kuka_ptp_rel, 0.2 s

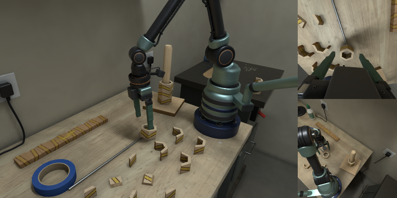R joints -8 15 130 42 -13, 295 42 75, -11 -2 -99, 36 -93 -2, 80. Camera 380 682 494, -14 -88 -46, -99 14 3

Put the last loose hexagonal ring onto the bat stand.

PTP_REL {A1 0.25, A2 2.61, A3 0.79, A4 -4.11, A5 0.23}
